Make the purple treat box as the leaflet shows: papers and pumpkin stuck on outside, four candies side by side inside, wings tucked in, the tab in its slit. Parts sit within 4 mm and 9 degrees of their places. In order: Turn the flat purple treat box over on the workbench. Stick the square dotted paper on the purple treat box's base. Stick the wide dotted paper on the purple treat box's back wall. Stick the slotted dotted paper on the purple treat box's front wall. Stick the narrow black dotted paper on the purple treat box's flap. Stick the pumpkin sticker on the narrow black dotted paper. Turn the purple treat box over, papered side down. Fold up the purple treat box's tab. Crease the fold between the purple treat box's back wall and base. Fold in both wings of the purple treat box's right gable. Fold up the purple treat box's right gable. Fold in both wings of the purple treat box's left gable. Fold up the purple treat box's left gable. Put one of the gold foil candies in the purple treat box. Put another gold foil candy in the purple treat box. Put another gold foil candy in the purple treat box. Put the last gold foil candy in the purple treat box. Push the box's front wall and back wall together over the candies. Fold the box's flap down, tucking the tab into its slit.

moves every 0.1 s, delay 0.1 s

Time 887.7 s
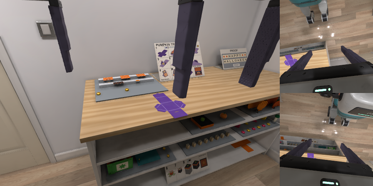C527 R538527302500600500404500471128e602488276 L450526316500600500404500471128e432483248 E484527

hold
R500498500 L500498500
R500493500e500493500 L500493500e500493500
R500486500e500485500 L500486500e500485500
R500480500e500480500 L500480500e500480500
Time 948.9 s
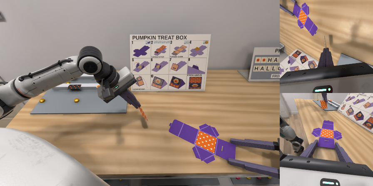C543 R590626303427553543551500586075e606599207 L506607341549586514419550470000e403570311 E531543

L538504489500518494500
L539504490500518495500
L540504491500518495500
L537504493500516494500
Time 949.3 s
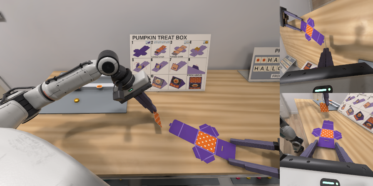C543 R590626303427553543551500586075e606599207 L523609337557582499418557493000e415579315 E531543

L523502495500510496500
hold
hold
hold
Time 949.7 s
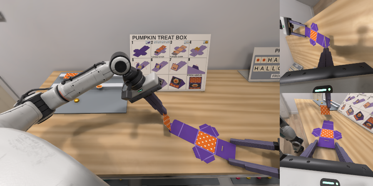C543 R590626303427553543551500586075e606599207 L531609335560580492420560503000e424582318 E531543

hold
hold
L517502497500507498500
L534504493500515495500
L541505491500518494500
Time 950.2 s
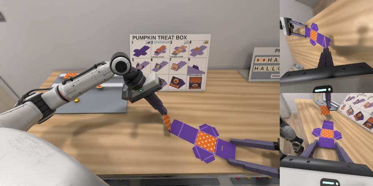C543 R590626303427553543551500586075e606599207 L534610335561579490421561506000e427583318 E531543

L540504492501518495500
L540503492501517495500
L538505492500516494500
L530511493500513495500
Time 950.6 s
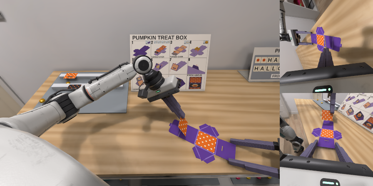C543 R590626303427553543551500586075e606599207 L554612330561573471433568529000e449586321 E531543

L521515496501509497500
L510516498503505502500
L502514501505501507500
L498510502507499512500
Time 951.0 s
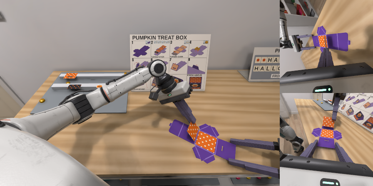C543 R590626303427553543551500586075e606599207 L561618329558574465437568538000e457586321 E531543

L497507502509499515500
L498504501510500516500
L498504501510500516500
L498504501510500516500
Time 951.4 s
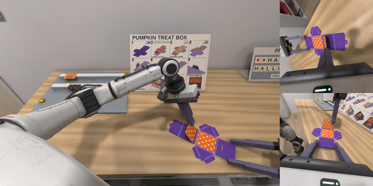C543 R590626303427553543551500586075e606599207 L560621329540588476424547546000e465580324 E531543

L498505501510500516500
L498506501510500516500
L499506501510500516500
L499506501510500516500
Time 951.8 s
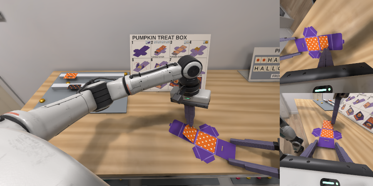C543 R590626303427553543551500586075e606599207 L559623330520597488417523550000e474575324 E531543

L499506500509500515500
L500504500505500509500
L500501500502500503500
hold
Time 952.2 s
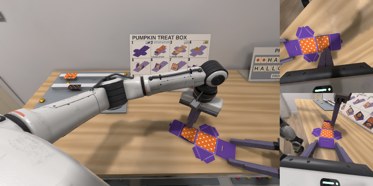C543 R590626303427553543551500586075e606599207 L559626330500600500414500552000e486570322 E531543

hold
hold
hold
hold
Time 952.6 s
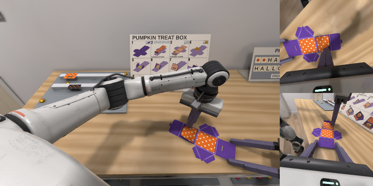C543 R590626303427553543551500586075e606599207 L559626330500600500414500552000e485570322 E531543

L500501500
hold
hold
hold
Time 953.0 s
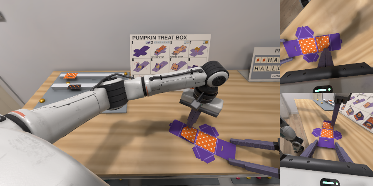C543 R590626303427553543551500586075e606599207 L559626330500600500414500552000e485570322 E531543

hold
hold
hold
L500500500500500500511
